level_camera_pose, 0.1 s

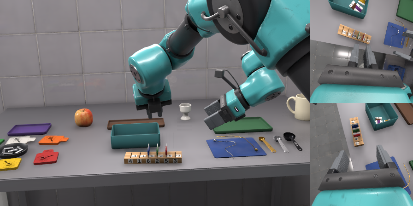R 158 349 1015, -82 55 18, 15 -10 98, 74. L -13 299 945, 4 78 62, 99 -12 9, 17. Camera 1351, -1 28 96, 100 3 0
R539587504418555518515490598074 L497575486504578562599488509017

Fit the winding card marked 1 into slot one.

R533598503415553507507498600074 L502584495504586551600495501017
